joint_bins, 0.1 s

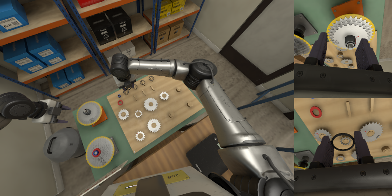R joints 77 10 -83 90 77 -94 63, 499 46 190, 0 0 -100, 28 -96 0, 41. L joints 97 80 -108 122 94 -75 -60, 390 378 202, -3 -17 -98, 98 -18 0, 55. Torso joints 396. Base. Camera 215 -11 691, 35 -7 -93, -19 -98 0

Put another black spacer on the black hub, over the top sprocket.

128 127 128 128 128 128 129 83 128 130 128 128 128 127 127 148 128 127 131 129
